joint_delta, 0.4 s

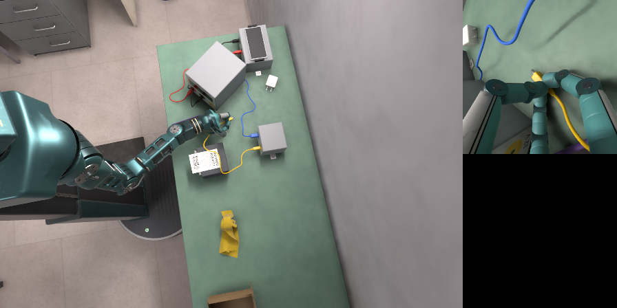R joints -36 -8 86 71 21 112, 476 193 18, 69 19 -70, -68 -19 -71, 2, tips 0 2 142, 11 6 150, -11 6 150. Torso joints 727. Base. Camera 419 -197 1253, 4 19 -98, 98 -19 0

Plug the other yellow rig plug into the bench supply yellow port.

R501493532573491423539t500516488i460477459m540477459 B500500500
